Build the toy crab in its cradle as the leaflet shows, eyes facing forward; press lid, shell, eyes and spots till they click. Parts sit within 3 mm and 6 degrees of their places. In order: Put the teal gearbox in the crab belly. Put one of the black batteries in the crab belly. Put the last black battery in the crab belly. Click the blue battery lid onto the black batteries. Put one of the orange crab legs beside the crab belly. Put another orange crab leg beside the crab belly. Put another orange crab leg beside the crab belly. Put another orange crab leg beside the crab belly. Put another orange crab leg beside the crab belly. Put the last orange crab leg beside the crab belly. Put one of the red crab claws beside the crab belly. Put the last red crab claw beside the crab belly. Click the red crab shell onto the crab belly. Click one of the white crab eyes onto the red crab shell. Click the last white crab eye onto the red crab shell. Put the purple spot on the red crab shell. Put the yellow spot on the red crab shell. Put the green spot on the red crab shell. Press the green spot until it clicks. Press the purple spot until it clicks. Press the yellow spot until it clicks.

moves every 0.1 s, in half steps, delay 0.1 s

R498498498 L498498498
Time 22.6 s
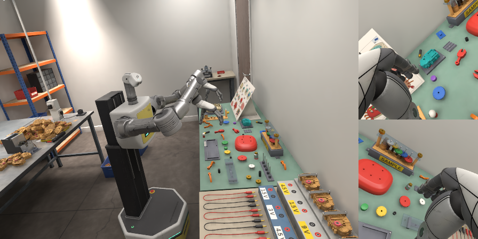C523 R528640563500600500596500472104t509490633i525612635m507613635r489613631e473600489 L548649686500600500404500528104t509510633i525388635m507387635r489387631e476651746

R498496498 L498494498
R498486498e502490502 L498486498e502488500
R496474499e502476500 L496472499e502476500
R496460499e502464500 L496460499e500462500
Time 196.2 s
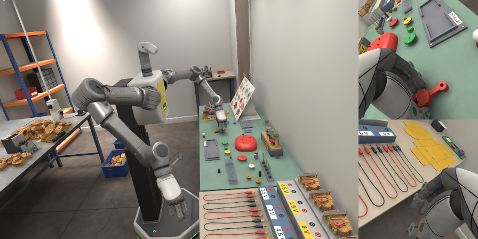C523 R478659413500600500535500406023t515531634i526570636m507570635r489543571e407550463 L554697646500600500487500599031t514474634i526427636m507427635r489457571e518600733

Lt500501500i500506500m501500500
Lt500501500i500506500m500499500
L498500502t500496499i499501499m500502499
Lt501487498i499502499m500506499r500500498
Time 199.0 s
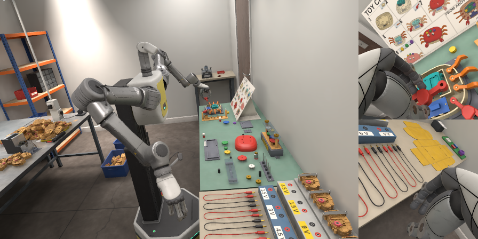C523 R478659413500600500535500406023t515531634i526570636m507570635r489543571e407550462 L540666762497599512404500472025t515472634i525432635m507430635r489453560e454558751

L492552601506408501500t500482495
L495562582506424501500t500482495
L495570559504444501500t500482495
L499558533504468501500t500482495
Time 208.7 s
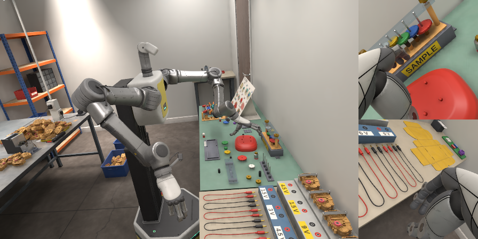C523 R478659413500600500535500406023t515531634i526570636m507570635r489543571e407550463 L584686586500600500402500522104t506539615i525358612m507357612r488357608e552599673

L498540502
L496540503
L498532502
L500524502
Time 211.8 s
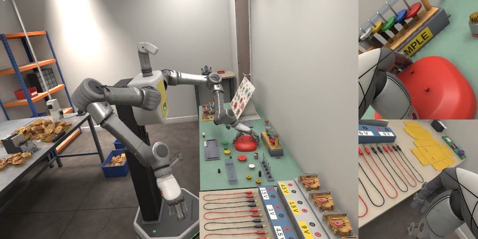C523 R478659413500600500535500406023t515531634i526570636m507570635r489543571e407550463 L584698586500600500402500522104t507526626i525376627m507374627r489375624e550608671

L498498502t494484505i499522507
L498496502t494483505i499523507
L498490502t493483505i499523506m500513503r501509503
L498486502t493482505i499524506m500513503e504484497
L498480502t492481505i499525506m500514503
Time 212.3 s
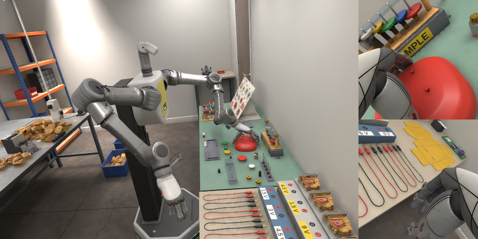C523 R478659413500600500535500406023t515531634i526570636m507570635r489543571e407550463 L584697586500600500402500522104t507526625i525376628m507375627r489376625e551606671

L497468507500502500500t492482505r500509503
L495446517500508500500t492482505r500510503
L493424544500520500500t492483505i498525506e501432559
L488404581500538500500t492482505e490400601
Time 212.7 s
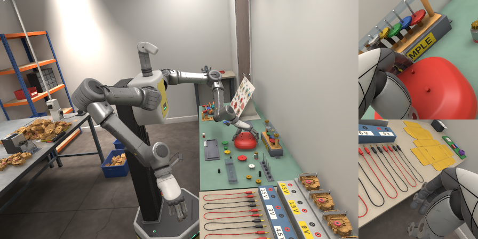C523 R478659413500600500535500406023t515531634i526570636m507570635r489543571e407550463 L584691587500600500403500524104t507526625i526377628m507375627r489376625e551602674

L482398614500552500500t492482505i498526506e469384637
L477404635500562502500t492482505r500510504
L476424643500568502500t492482505
L476454645500570502500t492482505m500514503r500511504
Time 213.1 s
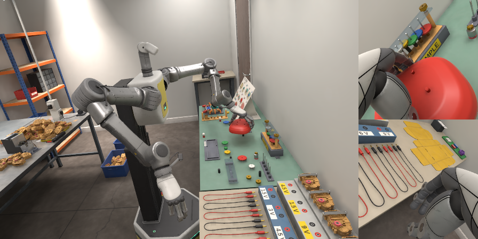C523 R478659413500600500535500406023t515531634i526570636m507570635r489543571e407550463 L580670611501600501420500560104t507527625i525377628m507375628r489377625e541576707

L476480645500568502500t492482505r500513504e428404582
L476494645501568504500t492482505i498527507
L479496637500564502500t492483505m500515503
L486494614498552500500t492482505r500513504e482424489
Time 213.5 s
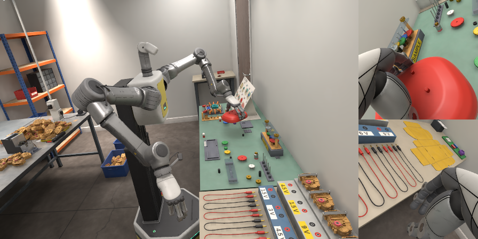C523 R478659413500600500535500406023t515531634i526570636m507570635r489543571e407550463 L576666639501600500457500590104t507527625i525377628m507376628r489377626e528557718

L487496597500544502500t492482505e486464500
L484500594502542502500t492482505e482494517
L480504615505552503500t492482505r500513504e477516532
L477502635503562504500t492482505i499527506e470532543
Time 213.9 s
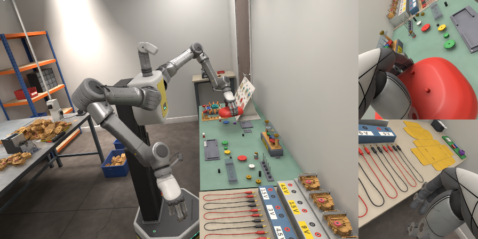C523 R478659413500600500535500406023t515531634i526570636m507570635r489543571e407550463 L573665659502600499489501599104t507527625i525378629m507376628r489378626e523554723

L475502650503568504500t492482505r500514504e469546547
L475502652502570502500t492482505e471556545
L475502650502570502500t492482505e475554536
L475500650502568502500t492482505e480554529
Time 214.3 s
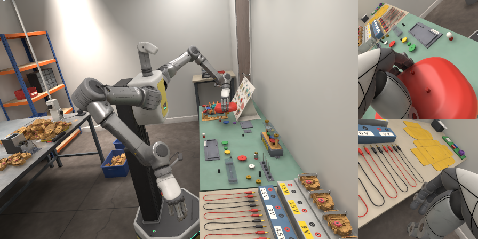C523 R478659413500600500535500406023t515531634i526570636m507570635r489543571e407550463 L569665684502600499530500595104t507527625i526378629m507376628r489378626e518561731

L475500650503568504500t492482505e489546518
L475500650505568503500t492482505e496540511
L476500645504570501500t492482505e503530504
L476500645504570501500t492482505i498528506r501514504e506520499
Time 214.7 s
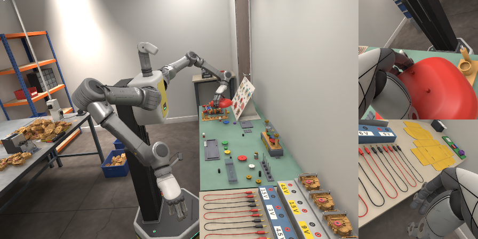C523 R478659413500600500535500406023t515531634i526570636m507570635r489543571e407550463 L564665714501600499571500570104t507527625i526378629m507376628r489378626e514570736

L474502646502570502500t492482505e510516496
L474508646504568501500t492481505m499514502e508514497
L475526640504566501500t492481505e512524496
L478546629504562501500t492481505e515534494
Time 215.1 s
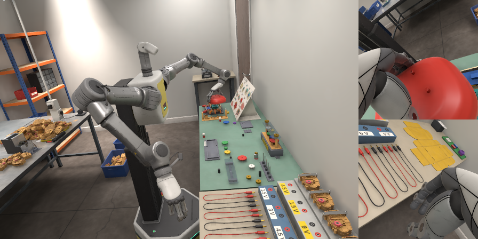C523 R478659413500600500535500406023t515531634i526570636m507570635r489543571e407550463 L559666743501600498596500528104t507527625i526378629m507376628r489378626e514574736

L483564600504548501500t492481505e515544492
Re502498500 L488570567504532499500t492481505e510558496
L493554533t492481505
L494532513502506500500t492481505
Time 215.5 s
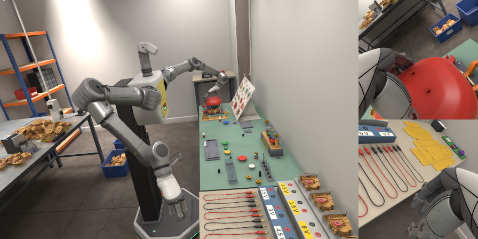C523 R478659413500600500535500406023t515531634i526570636m507570635r489543571e407550463 L556678764500600499600500494104t507527625i525378629m507376628r489377626e516582736

L498512502t492481505
Lt492481505
Lt492481505
Lt492481506
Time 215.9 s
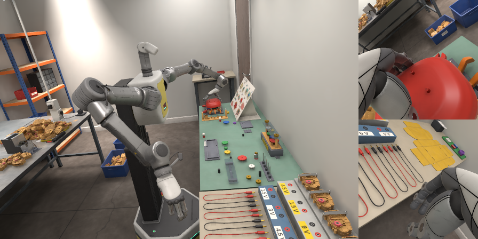C523 R478659413500600500535500406023t515531634i526570636m507570635r489543571e407550463 L556682766500600499600500492104t507527625i525378629m507376628r489377626e516586735

Lt492481506m500514503
Lt492481506r500514504
L498498498t493481506i498527506r500514504
L497498496t493481505
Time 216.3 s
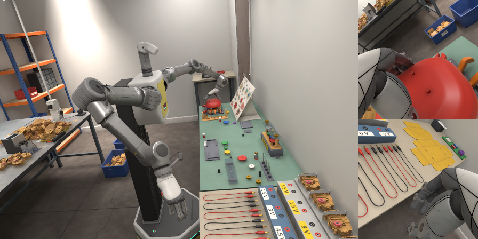C523 R478659414500600500535500406023t515531634i526570636m507570635r489543571e407550463 L556682766500600499600500492104t507528625i525379629m507377629r489378627e516586735

Lt493481506
Lt493481506
Lt493481506
Lt493481506r500514504
L496498501t493481506
L494502501500498502500t493481506
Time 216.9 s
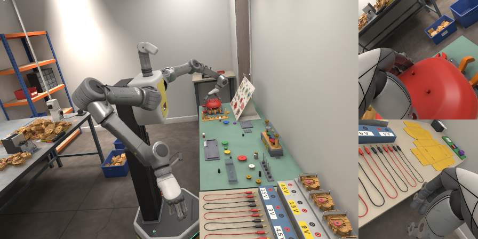C523 R478659413500600500535500406023t515531634i526570636m507570635r489543571e407550463 L556682765500600499600500492104t507528625i525378629m507377629r489378627e516586735

L494506501t493481506
L496512501t493481505
L498514498t493481505
L500514498t493481505
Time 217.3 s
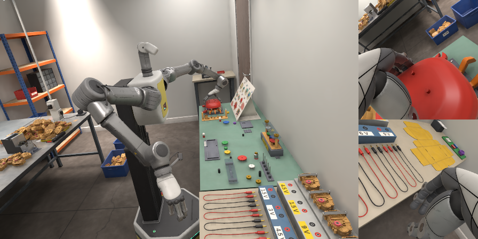C523 R478659413500600500535500406023t515531634i526570636m507570635r489543571e407550463 L555684766499600500600501493104t507528625i525378629m507377629r489378627e517588735

L498510500t492481505
L498508500t492481505
L498506500t492481505
L498506500t492481505
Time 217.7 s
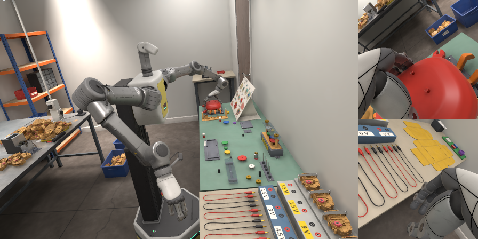C523 R478659413500600500535500406023t515531634i526570636m507570635r489543571e407550463 L555687765499600500600501493104t507527625i525378629m507376629r489378627e517590734

L498506500t492481505
L498506498t492481505
Lt492481505
Lt492481506i498527506
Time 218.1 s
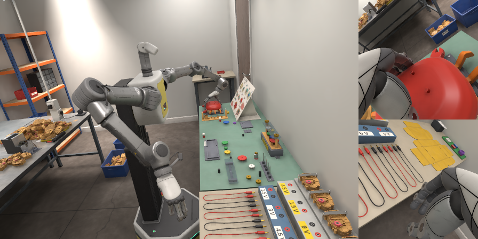C523 R478659413500600500535500406023t515531634i526570636m507570635r489543571e407550463 L555688765499600500600501492104t507527625i525378629m507376629r489378627e518591734

Lt492481506
L498502500t492481505
Lt492481505m500514502
L498506500t492481505
L498512500t492481506
L496518501t492481506
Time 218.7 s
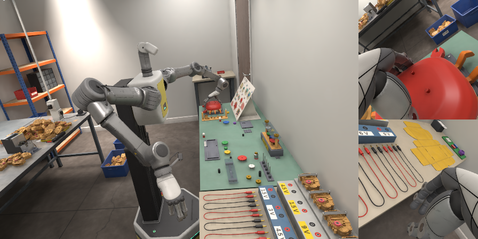C523 R478659413500600500535500406023t515531634i526570636m507570635r489543571e407550463 L555688765498600500600501492104t507527625i525378629m507376629r489378627e518592734

L498526500t492481506
L498530502t498469510i499520505m499511501r500508502
L498532500t498468510
L498534500t498469510r500507502
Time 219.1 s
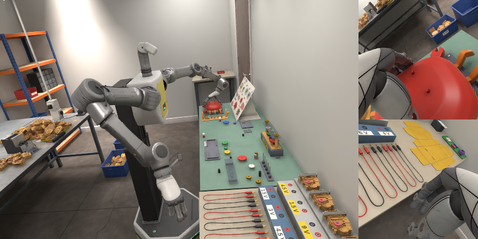C523 R477660413500600500535500406023t515531634i526570636m507570635r489543571e407550463 L556689765499600500600501493104t507528625i526377628m507376628r489377626e518594733

Lt498469510m499511502r500507502
Lt498469510
Lt498469510
Lt498469510r500506502
Lt498469510
Lt498469510
L496526501t498469510
L496516501t498469510
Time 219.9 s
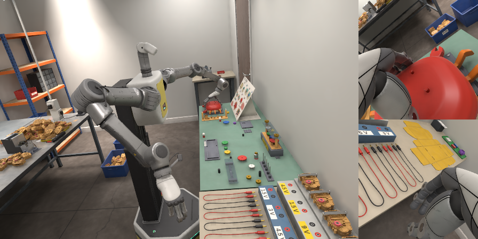C523 R477660413500600500535500406023t515531634i526570636m507570635r489543571e407550463 L556689765499600500600501493104t507528625i526377628m507375627r489376625e518594733

L496506501t498469510
L496496501t498469510
L496492501t498469510
L496492501t498469510
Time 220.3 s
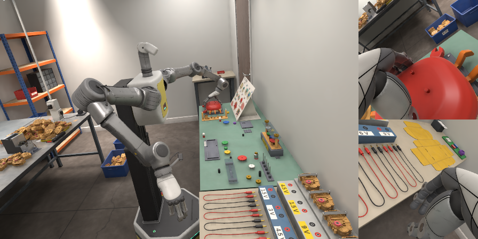C523 R478659414500600500535500406023t515531634i526570636m507570635r489543571e407550463 L556688765499600499600501493104t507528625i525377628m507376628r489377626e517591734

Lt497469510i499520505
Lt497469510
Lt497469510
Lt498485506i499510503m500505501r500503501
L498496500t500499500i500499500m500499500r500499500
Lt500501500
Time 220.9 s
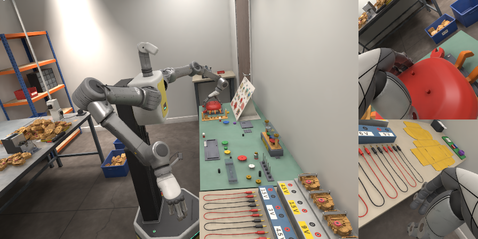C523 R478659414500600500535500406023t515531634i526570636m507570635r489543571e407550463 L555688765499600500600501493104t507528625i525378628m507376628r489377626e517591734

Lt500501499i500499499m500499499r500499499
L496494499i500500499m500500499r500499499
L496494499t500501497m500499498r500499498
L498488500t500503495i500495496m500495496r500495496
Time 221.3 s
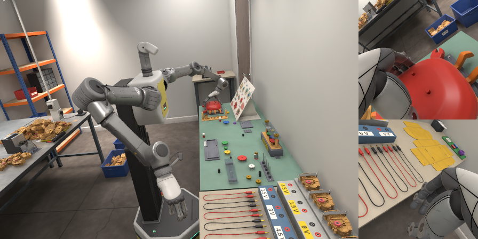C523 R478659413500600500535500406023t515531634i526570636m507570635r489543571e407550463 L556688765499600500600501493104t507528625i525376627m507374627r489375625e517591734

L496476501t499510490i500488491m500489492r500492493
L496458499t499510489i500485487m500487489r500484487
L498444498t500507493i500487489m500488490r500489490
L499430494500508500500r500491492
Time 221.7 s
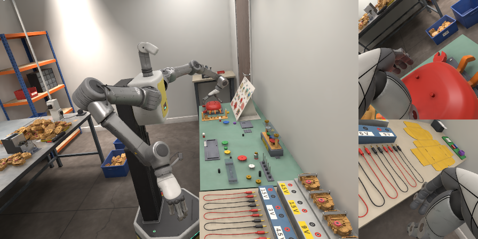C523 R478659414500600500535500406023t515531634i526570636m507570635r489543571e407550463 L555682765499600500600501492104t506535618i525362616m507362617r489363614e515585736

L504412485500520500500t500504497r500496496
L509406470500538500500
L513412455500556502500
L515436443500570502500e485430496
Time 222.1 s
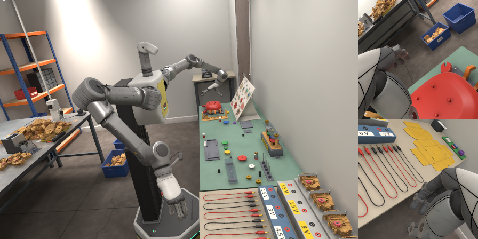C523 R478659414500600500535500406023t515531634i526570636m507570635r489543571e407550463 L557665761500600500596500473104t506538615i525358612m507357613r488357609e510569738

L519464438500578502500
L520484436498580500500
L521496438498580500500
L521498438500580500500
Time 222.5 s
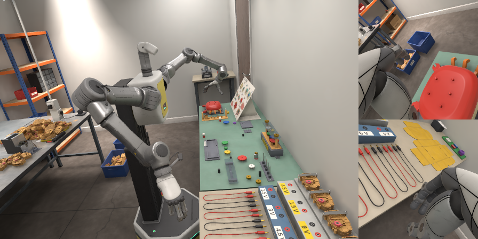C523 R478659413500600500535500406023t515531634i526570636m507570635r489543571e407550463 L561658749499600500568501426104t506538615i525358612m507357613r489357609e508560737

L521500438500580500500
L518498436500580500500e493478497
L518500436500580500500e492480499
L519498438498580498500e488484502
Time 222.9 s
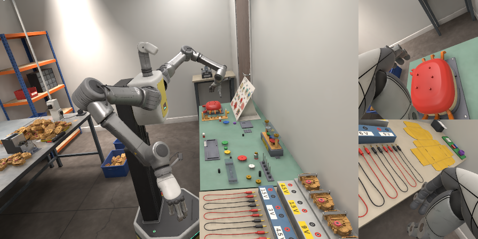C523 R478659413500600500535500406023t515531634i526570636m507570635r489543571e407550463 L565658738499600501523501403104t506538615i525358612m507357613r489357609e507557737

L519498440498580498500
L519500440498580500500
L521500438498582500500
L519500438498580498500
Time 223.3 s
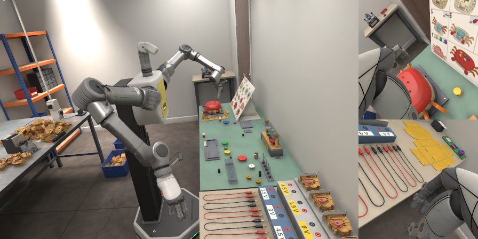C523 R478659413500600500535500406023t515531634i526570636m507570635r489543571e407549463 L570658723499600501459501409104t506538615i525358612m507357613r489357609e503554738

L519498440498580498500e479494509
L519498440498580498500e486496504
L519500440498580500500e487496506
L518500445498576500500e491504506
